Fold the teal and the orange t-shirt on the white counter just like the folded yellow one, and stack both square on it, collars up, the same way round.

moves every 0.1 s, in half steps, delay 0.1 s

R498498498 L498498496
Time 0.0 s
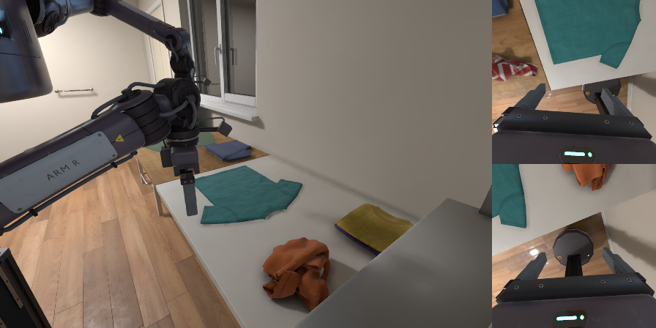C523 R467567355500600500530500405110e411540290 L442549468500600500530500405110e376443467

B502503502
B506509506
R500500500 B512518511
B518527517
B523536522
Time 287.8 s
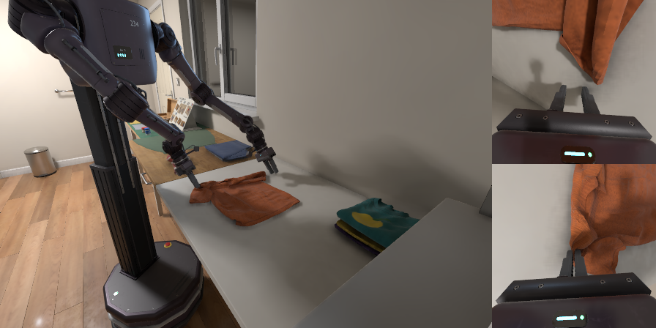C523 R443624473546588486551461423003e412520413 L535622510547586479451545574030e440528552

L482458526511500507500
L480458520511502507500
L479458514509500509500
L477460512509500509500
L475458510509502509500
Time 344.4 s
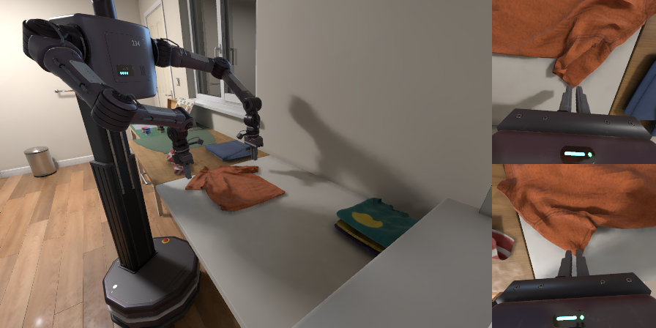C523 R432615477509599506555500417007e407525403 L511614530506600503444501583008e465497569

R496542496 L500544500
R496534498 L498534500
R498514500 L498514500
hold
hold
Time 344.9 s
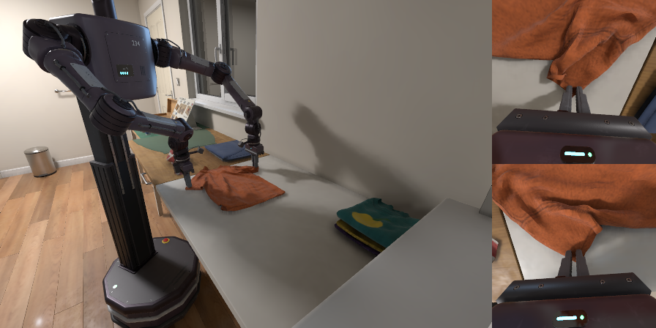C523 R432624476508599506555500417007e405528404 L512624530506600503444501583008e465503564

hold
L498498498
R498500498
L498500498
R498502500 L498502500
R498504500 L496504500
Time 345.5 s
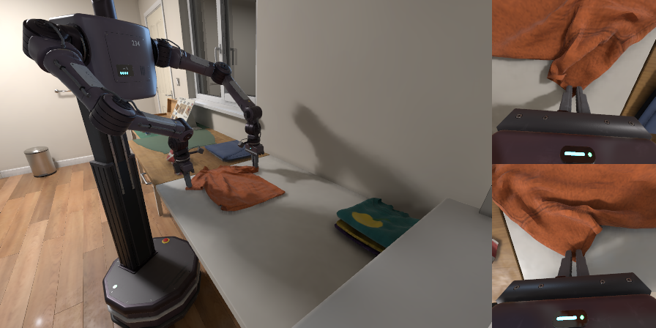C523 R432624476509599506555500417007e405528404 L512624530506600503444501583008e465503564

R496504500 L496504500
L498502500
R498500498 L498502498
R500502498 L498504498
R500504498 L498504500
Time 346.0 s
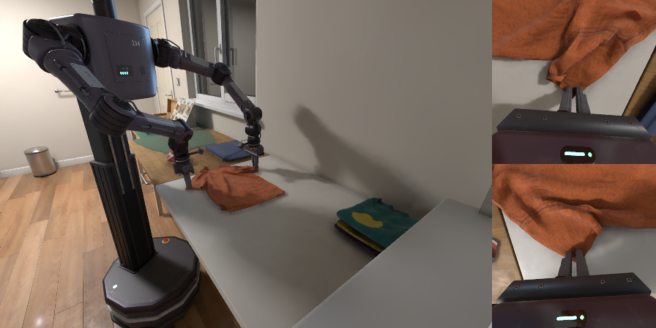C523 R432625476509599506555500417007e405528405 L512625530506600503444501583008e465504563

R498504500
R498504500 L496500500
R498504500 L496502500
R498504500
hold
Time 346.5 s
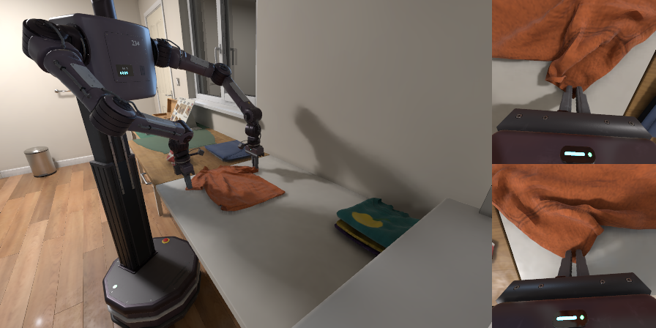C523 R432626476509599506555500417007e405529405 L512626530506600503444501583008e465504563

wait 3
L498502500
R496504498
R494504497 L500502502
R490504495 L502502504
R487504491 L504502504
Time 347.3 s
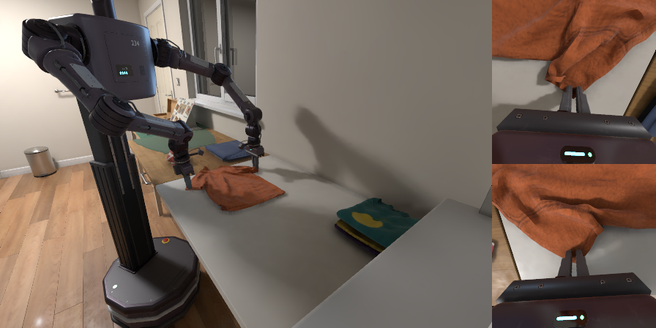C523 R432626476509599506555500417007e405529405 L512626531506600503444501583008e466504562

R485504489 L506502503
R485506487 L507502505
R485506487 L507502507
R483506487 L509502507
R483506485 L509502507
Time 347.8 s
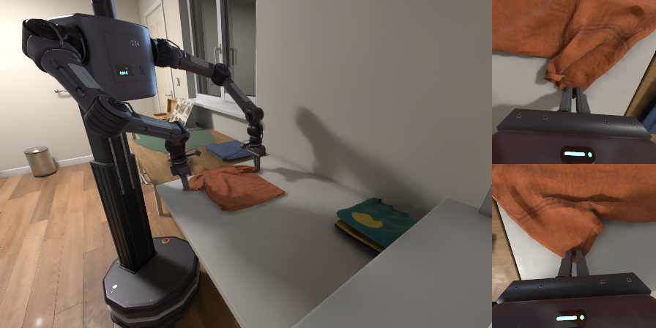C523 R429626474509599506555500417007e404529402 L514626532506600503444501583008e466505561

R480506484 L509502507
R481506486 L509502507
R481508486 L509502507
R483508485 L509502507
R483508485 L509504507
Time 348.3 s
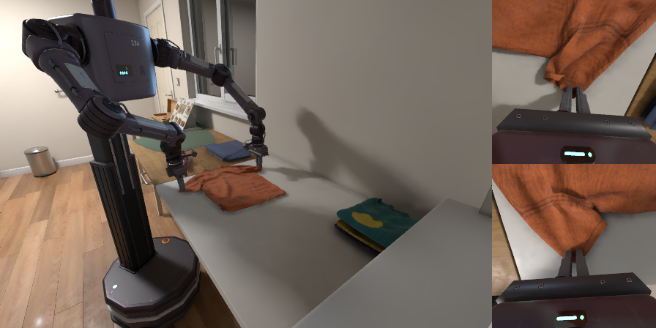C523 R425626472509599506555500417007e401529399 L518626533506600503444501583008e466505560

R483508487 L507504505
R485508487 L505502506
R487508489 L505502506
R489506491 L504504504
R489508493
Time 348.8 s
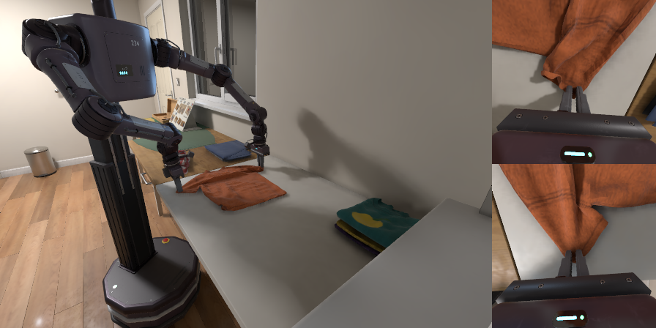C523 R423626470509599506555500417007e400529396 L520626535506600503444501583008e467506559

L498504502
hold
R493508495
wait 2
R495486492498500502500 L498480502502500500500
R497464492 L498458500504500500500
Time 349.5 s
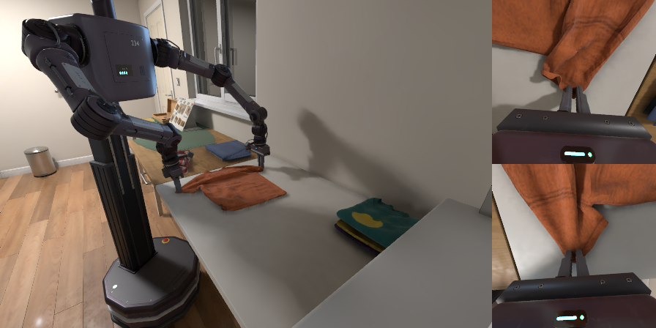C523 R422626469509599506555500417007e400529396 L520626535506600503444501583008e467506558

R504450496498500502500 L499444490
R508448497 L496444480502502498500
R514450499498500502500 L495446470502502496500
R520456498498500504500 L495452462502500496500
R528464498e527476512 L496464458502500498500
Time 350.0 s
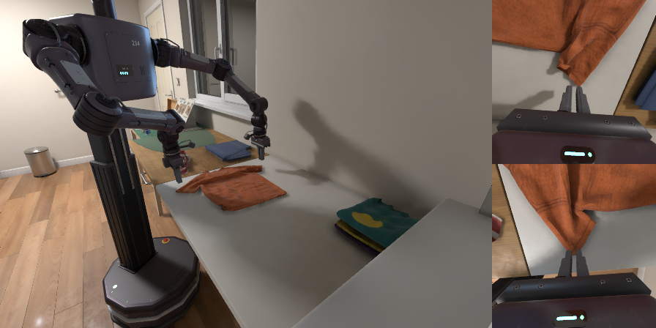C523 R425613468506600504555500417007e402526395 L520612530508600505445500583008e467498564

R530472497498500502500e533468511 L496476458504500498500
R532478495498500502500e535464511 L494482456
R534482493498500502500e527472510 L494482454
R537486493e519480510 L494484450500500498500
R539488492498500502500e521474510 L493486446
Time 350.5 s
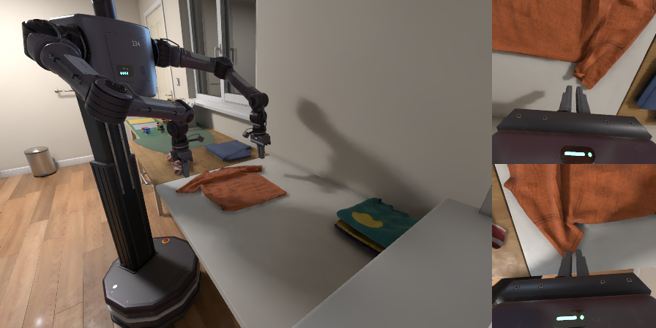C523 R434606467504600503555500417007e409518397 L519606518510599507445500583008e469497560

R545488490e527466514 L493488444502500498500
R549490488e523470514 L495492442
R553494487498500500500 L494494438502500498500
R551496487 L495494440
R529498491500500502500 L495496464
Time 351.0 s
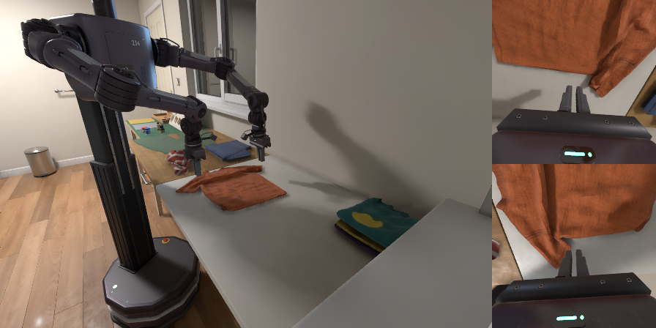C523 R448604464503600501555500417007e415511400 L518604502512599508445500583008e472497550

R508498497 L495498488
hold
hold
hold
hold
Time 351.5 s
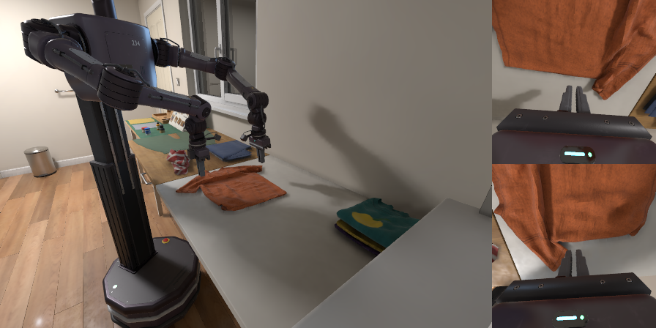C523 R451604464502600502555500417007e416510402 L518604500512599508445500583008e472498547

R498500496
R498500496
hold
hold
hold
B505497501
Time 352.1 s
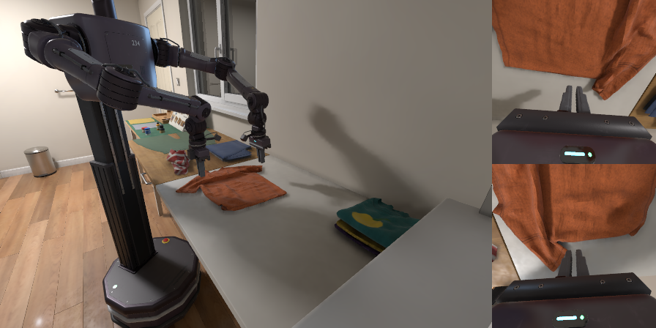C523 R451604463502600502555500417007e416510401 L518604499512599508445500583008e472498546

B514491501
B524485500
B532480500
B538476500
B540475500
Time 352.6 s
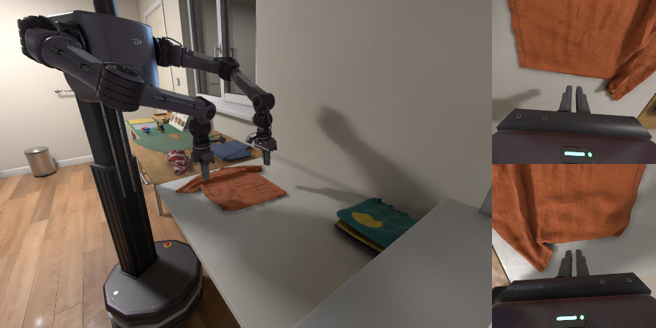C523 R458604452502600501556500417007e422510392 L525604489512599508445500583008e478498537

B539476500
B535479500
B528483500
B519488500
B510494500
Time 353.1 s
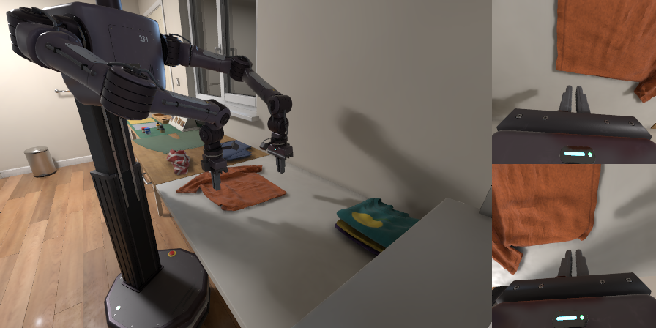C523 R471604433502600502556501417007e435510373 L538604470512599508445499583008e491498518

hold
hold
hold
hold
hold
